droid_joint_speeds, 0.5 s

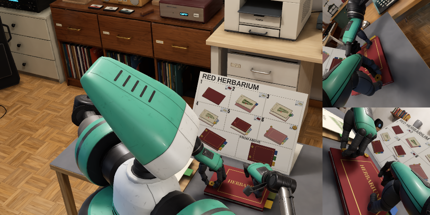R joints 49 21 -56 89 71 -46 -31, 503 100 26, 10 33 -94, 28 90 34, 30, tips 16 16 107, 16 78 108, 6 44 74, -10 40 66, -21 39 60. L joints 51 78 -64 127 73 -42 -4, 398 187 35, 0 0 -100, -62 79 0, 13, tips 14 -32 124, 24 -61 125, 6 -61 124, -10 -40 59, -21 -40 54. Torso joints 237. Base. Camera -330 -687 1131, 44 70 -56, 82 -57 -7

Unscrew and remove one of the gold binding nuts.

[0.00, 0.00, 0.00, 0.01, 0.00, 0.00, 0.01, 0.69, 0.000, 0.000, 0.000, 0.000, 0.000, 0.000, 0.000, 0.000, 0.000, 0.000, 0.000, 0.000, 0.000, 0.000, 0.000, -0.12, -0.30, -0.01, 0.33, -1.41, -1.06, 2.39, 1.00, 0.000, 0.000, 0.000, 0.000, 0.000, 0.000, 0.000, 0.000, 0.000, 0.000, -0.002, -0.002, -0.001, -0.002, -0.002, -0.002, 0.000, 0.000, 0.000]
